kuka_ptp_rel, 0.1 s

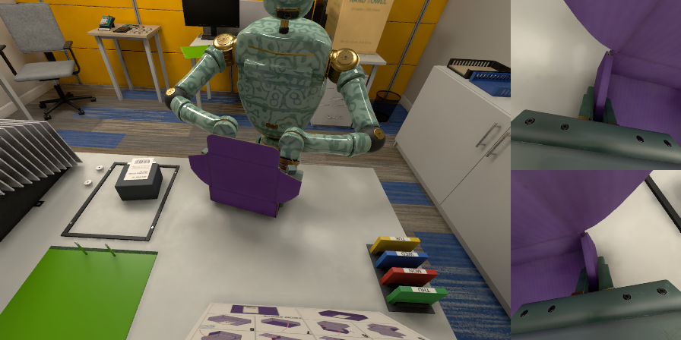R joints 77 25 -79 97 66 -98 101, 605 -84 797, 53 0 -85, 1 -100 1, 9. L joints 68 33 -69 106 64 -101 97, 588 141 795, 53 0 -85, 2 -100 1, 9. Torso joints 222. Base. Camera 1101 200 1409, -71 -20 -68, -31 95 4

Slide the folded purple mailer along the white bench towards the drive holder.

R: PTP_REL {A1 -0.02, A2 -0.06, A3 0.01, A4 -0.25, A5 -0.03, A6 0.19, A7 -0.21}
R: GRIP(0.0)
L: PTP_REL {A1 0.01, A2 -0.09, A3 -0.01, A4 -0.26, A5 -0.03, A6 0.15, A7 -0.17}
L: GRIP(0.0)
SET_base({forward 10.6, left 11.0, turn_left -1.24})
